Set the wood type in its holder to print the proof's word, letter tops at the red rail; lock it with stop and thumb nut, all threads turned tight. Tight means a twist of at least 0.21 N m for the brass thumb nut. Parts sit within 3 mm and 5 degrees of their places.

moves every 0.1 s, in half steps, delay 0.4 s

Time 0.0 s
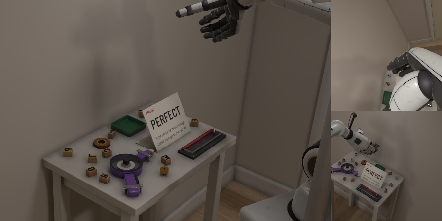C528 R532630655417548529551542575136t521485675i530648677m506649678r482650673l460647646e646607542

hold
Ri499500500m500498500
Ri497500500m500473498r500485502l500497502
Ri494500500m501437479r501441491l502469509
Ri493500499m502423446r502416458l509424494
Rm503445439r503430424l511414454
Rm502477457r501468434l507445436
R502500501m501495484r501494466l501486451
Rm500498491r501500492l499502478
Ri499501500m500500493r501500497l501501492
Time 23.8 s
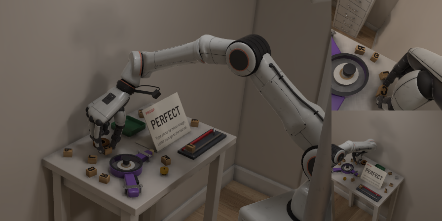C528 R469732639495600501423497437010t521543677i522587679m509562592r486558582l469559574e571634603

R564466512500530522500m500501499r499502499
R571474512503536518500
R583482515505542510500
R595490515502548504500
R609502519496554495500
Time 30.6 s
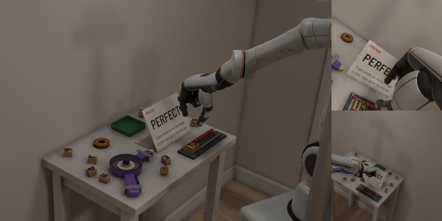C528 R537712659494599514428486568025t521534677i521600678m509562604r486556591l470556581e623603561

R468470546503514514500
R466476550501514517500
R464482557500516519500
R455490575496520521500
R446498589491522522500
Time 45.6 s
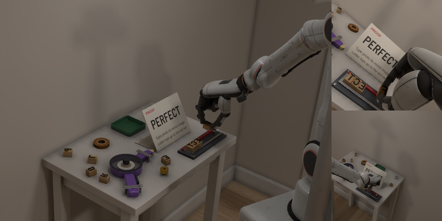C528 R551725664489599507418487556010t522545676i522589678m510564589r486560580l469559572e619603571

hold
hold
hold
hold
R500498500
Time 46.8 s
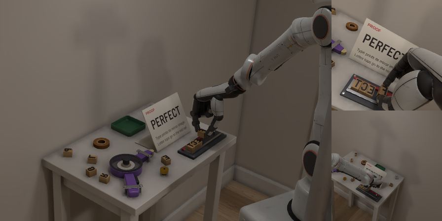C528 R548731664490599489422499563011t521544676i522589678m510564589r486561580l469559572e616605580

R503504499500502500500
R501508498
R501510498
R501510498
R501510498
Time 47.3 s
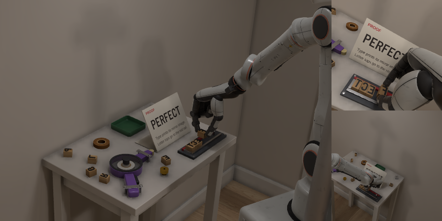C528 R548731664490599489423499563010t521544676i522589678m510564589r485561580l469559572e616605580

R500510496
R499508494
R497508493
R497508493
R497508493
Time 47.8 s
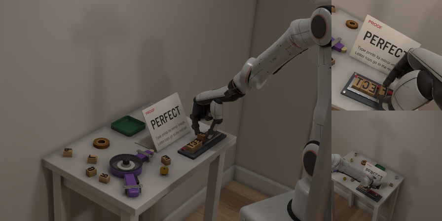C528 R548735663490599489423499563011t521544676i522589678m510564589r485561580l469559572e615605582

R499508494
R500510496
R501510498
R501512498
R501498498
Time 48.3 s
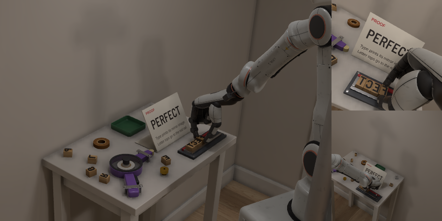C528 R547737662490599489423499563010t521545676i522589678m510564589r485561580l469559572e614606582

hold
hold
hold
Rt502511497
hold
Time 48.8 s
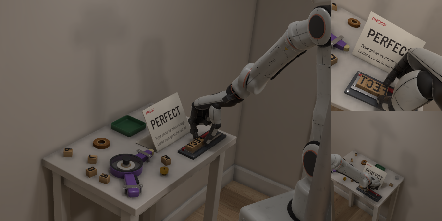C528 R547737662490599489423499563011t521544676i522588677m510564589r485561580l469559572e614606583

Rt502506499i501494499
R503500499t500501500i500499500
Rt500499500i500501500
Rt500498500i500501500
R501498498t500498500i500502500
R501496498t500498500i500503500
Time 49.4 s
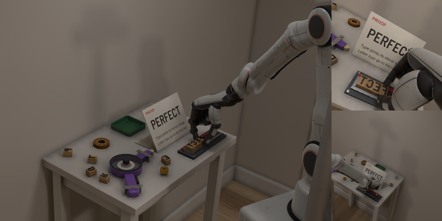C528 R547737662490599489423499563011t521544677i522589678m510564589r485561580l469559572e614606583

R501490498t500492500i499509500m500498504r500498503l501498503
R500476500t500489500i499511500m500499505r501496505l501497504
R497466498502500497500t501491500i500509500m499498511r500498509l501497508
R487468487507500493500m499499510r500499506l501499505
R476474478514498490500m499500508
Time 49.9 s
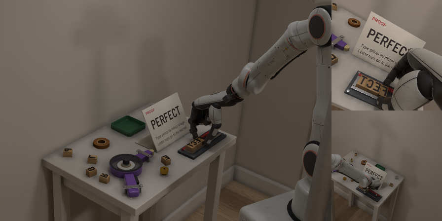C528 R547737662490599489423499563016t521541677i522592678m510564589r485561580l469559572e614606582

R465478469520498487500t500499500m500500503r500500503l501500502
R460478465524498489500m500500503r500500503l501499503
R460480463525496494500r500500503l501499503
R460482465522496500500r500500503l500500503
R462484466518496505500
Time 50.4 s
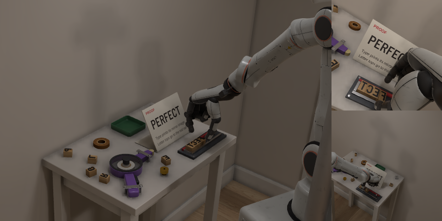C528 R544730659496600496422499563030t521531677i522603678m509562603r486558589l470556580e617604573

R463484465516496508500
R463484465512496510500
R461486464509494513500
R458486462506492516500
R452484460504488519500
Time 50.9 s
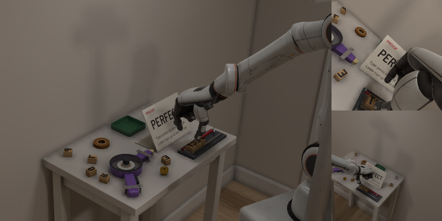C528 R533726651498598517420488559031t521530677i522603678m509561605r486558593l470555584e620603565

R444484450500486522500
R432486443494486520500
R417486433489482521500
R402488423485480516500
R395490419481482507500
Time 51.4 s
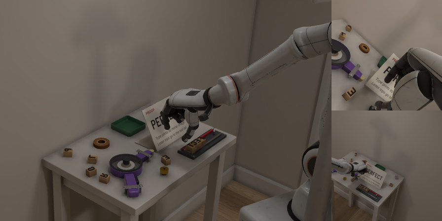C528 R521722642484596525419473552031t521530677i522603678m509561605r486558593l470555585e621603563

R392496420482486498500
R391504421486490489500
R391514421488492478500
R397526427490498470500
R415542439493500470500
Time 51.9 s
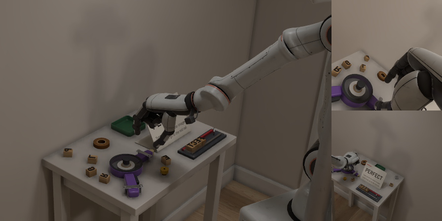C528 R496719622471595510415470543031t521530677i522603678m509561605r486558593l470555585e612604567

R446554461494502475500
R471546479496500483500
R491522492499500494500
R503502499
hold
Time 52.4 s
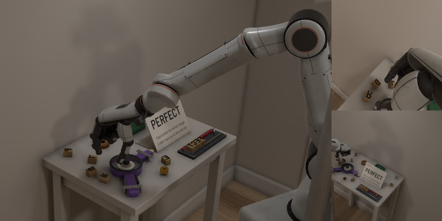C528 R471727603495600501410495542031t521530677i522603678m509561605r486558593l470555585e588611570

hold
R502498501
Rt500503500i499498500
R507502504t500506500i499496500
R511510509i500496500
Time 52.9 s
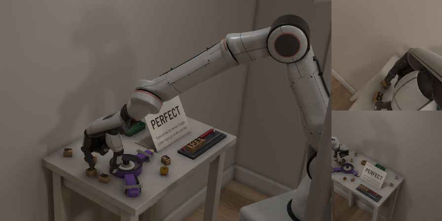C528 R468732602500600500410500543031t521530677i522603678m509561605r486558593l470555585e585612571

R510518506i500496500
R506524502i500499500
R503526499t500505499i500495499m500500499r500500499l501500498
R502524501t500500499i499500500m500500501r500499501l501500500
R502518501t500503499i500496499m500501500r500500499l501500500
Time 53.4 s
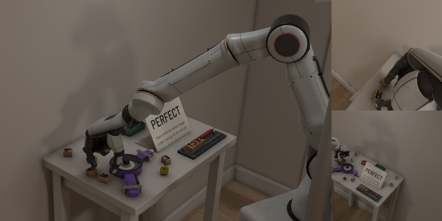C528 R470735603500600500410500543023t521536677i522599678m509561605r486558593l470555585e585612571

R503512499t500498501i500500501m500501501r500500501l500500501
R503506499t500501500i500499500
Rt500505499i500495499m500500498r500500498l500500498
Rt500499500i500499500m500500501r500499500l501500500
Rr500500501l500500501
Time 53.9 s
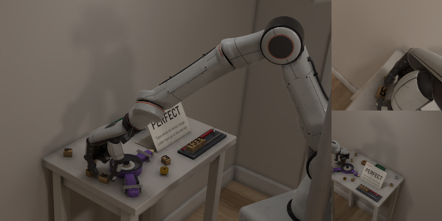C528 R470740603500600500410500543020t521538676i522597678m509562605r486557593l470555584e582614572

hold
hold
Rt500505500i499495500
Rt500511500i500489500
Rt500502500i500497500r500500499l501500499
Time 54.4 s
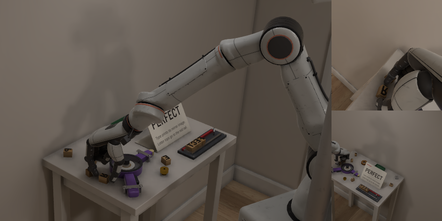C528 R470741603500600500410500543021t521537676i522597678m509562605r486557594l469555585e582614572

Rt501506499i501493498m500500497r500500497l501500497
Rt501509497i501490497m500499495r500500496l501501496
Rt501512497i501489497m500499495r500500496l501501496
Rm500500495r500500496l501501496
Rm500500495r500500496l501501497
Rr500501496l500501497
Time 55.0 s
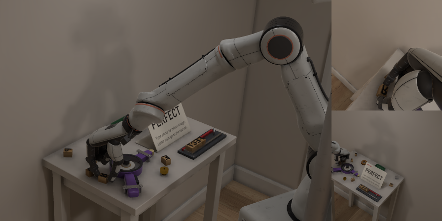C528 R470740603500600500410500543011t521543676i522589678m509562604r486557592l470556583e582614572

Rm500500496r500501496l500501497
Rm500500496r500501496l500501497
R508480503498504503500
R517448511496514507500m500500496r500501496l500501497
R529432521492530509500
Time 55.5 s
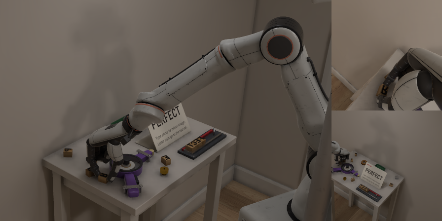C528 R470740603500600500410500543009t522544676i522589677m509561597r486558586l470557577e582614572

R543438532489548507500m500501497r499501497l500501498
R553454540487560506500
R558462546486566508500t500510498m500502498r499502499
R561472546489568507500
R565480546493570507500
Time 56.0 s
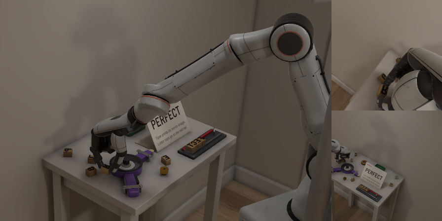C528 R474730606494600496418497557009t522544676i522589677m510562591r486559581l469559573e592609570

R566486545496570510500
R568492546499570509500
R567494547502572508500
R567498547505572508500
R570500547506570509500
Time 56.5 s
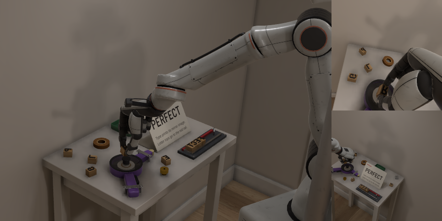C528 R489722618480598493467500595010t521545676i522589678m510564589r485560580l469560572e602606567

R572502548508572505500
R569506548510572504500
R564508548509572501500
R563508550507572500500
R560510547506570499500
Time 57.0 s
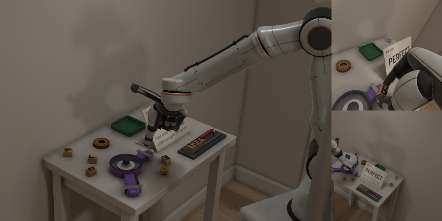C528 R507720632470595512533498595010t521545676i522589678m510564589r485560580l469560572e602606567

R560512547502570497500
R555512547497570498500
R553512548494572498500
R551512547488572500500
R551514547483570501500
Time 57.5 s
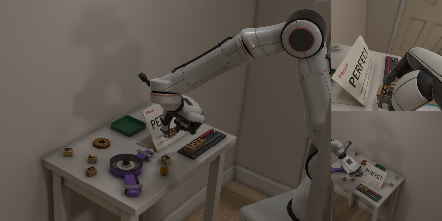C528 R524722646483592534584495554010t521544676i522589678m510564589r485560580l469560572e590610574

R551514547478568505500
R548516544473566509500
R546516543471562512500
R544518542471558512500
R538520534475546513500
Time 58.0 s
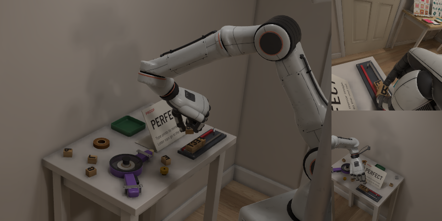C528 R539725658504596528600498490010t521544676i522589678m510564589r485560580l469560572e580620591

R528520523481530512500
R514510509491514506500
hold
hold
hold
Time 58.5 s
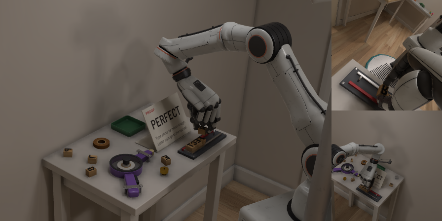C528 R550730667502600501581499442010t521544676i522589678m510564589r485560580l469560572e582630610

hold
hold
R504500500
R506502502501504503500
R509502501500506504500
R509500501501506503500
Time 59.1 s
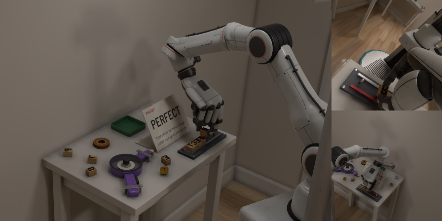C528 R550731667500600499579499439010t521544676i522589678m510564589r485560580l469560572e582631611

R504504500501504503500
R501508498
R502508497
R499508494
R497508493
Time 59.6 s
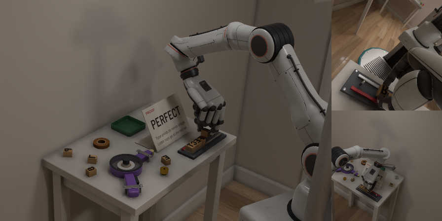C528 R551732668498600499577501436010t521544676i522589678m510564589r485560580l469560572e584630611

R499508494
R499508494
R499508494
R499508494
R499508497
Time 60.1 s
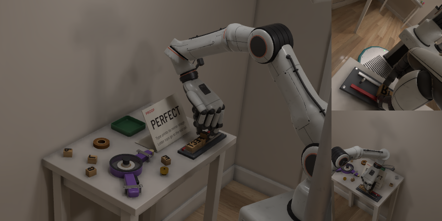C528 R551735667498600499577501436010t521544676i522589678m510564589r485560580l469560572e583631611

R501510498
R503498499
hold
hold
R501498498
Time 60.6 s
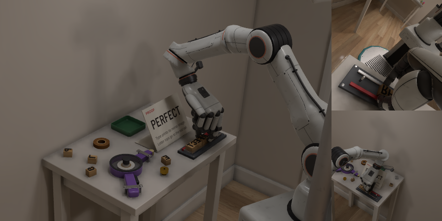C528 R550737666498600499577501436011t521545676i522589678m510564589r485560580l469560572e583631611

hold
hold
R500500500t501508498i501492498
Rt500503499i500497499
Rt500499500i500501500
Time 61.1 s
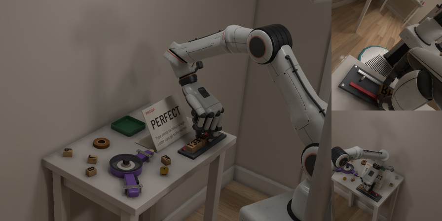C528 R550737666498600499577501436010t521545676i522589678m510564589r485560580l469560572e583631611

R501498498t500499500
R503494499t500498500i500501500
R503490499t500498500i500502500
R503480499t500495500i500505500m500500501r500500501l500500501
R501470498t501489500i500510500m500500503r501497504l500500504
R495464490507502504500t501486500i500513500m500497511r500497509l501497507
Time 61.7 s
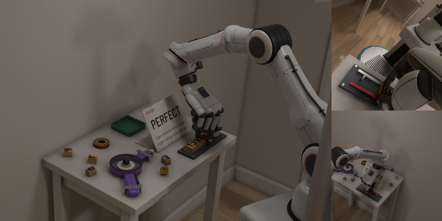C528 R550737666497600499577501436013t521543676i522591678m510564589r485560580l469560572e583631611

R484460476514502511500i500509500m499498512r500499506l501498504
R470456457521504518500m499498511r500499504l501497506
R457454442525510523500i500501500m499501506r500500503l501498504
R441456425521516523500m500501504l501498504
R427460413512522519500r500500503l500500503
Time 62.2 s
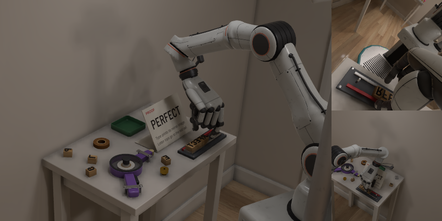C528 R548730664493600504576508436033t521529676i522605678m509561598r486557587l469557579e586625606

R418474410496520507500m500500501r500500503l500500502
R416492416481516493500r500500503
R429518436471512482500
R446538454470510476500
R467554474477506481500
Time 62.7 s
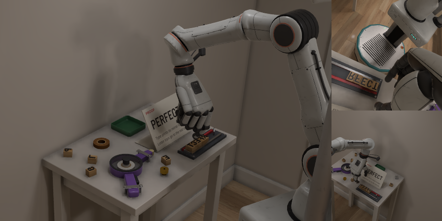C528 R530719644481596521563529428036t522527676i522606678m509562605r486557592l469555584e591614589

R482558487482504487500
R496536495490502494500
hold
hold
R503498499
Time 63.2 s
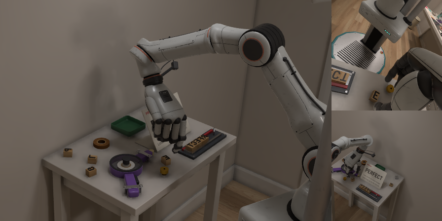C528 R517731632501600500559500419035t522527676i522606678m509562605r486557593l469555584e572630598

hold
hold
hold
R504500500
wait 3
R503512499t500505500i500496500
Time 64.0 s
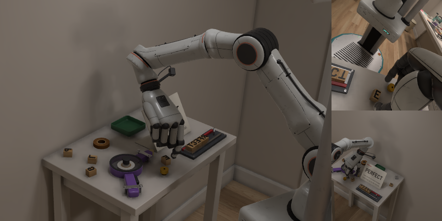C528 R517731632500600500559499419035t522527676i522606678m509562605r486557593l469555584e571631599

R503526499502498501500t500511500i500490500
R503532499t500512500i500489500
R501530498t500510500i500489500
R502524501t500509500i500489500
R503514499t500502500i500496500
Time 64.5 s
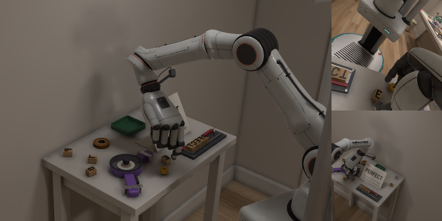C528 R518734632500600500559500419029t522532676i522602678m509562605r486557593l469555584e571632600

R503504499t500503499i500496499m500500499r500500499l501500499
Rt500507498i500493498m500500496r500500496l501501497
Rt501510497i501490497m500500495l501501496
Rm500500495r500500496l501501496
Rt500510498m500500496r500500496l501501496
